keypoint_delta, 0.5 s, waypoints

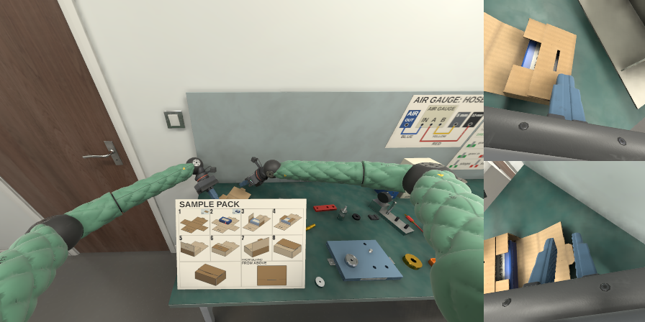R 9 586 679, -65 70 31, 56 16 81, 22. L -121 595 560, 57 63 -53, -56 -18 -81, 0. Base. Camera 649, 0 54 84, 100 0 0

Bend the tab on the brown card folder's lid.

R506527507491493484489501483 L501503499499500500499500500 B500500500
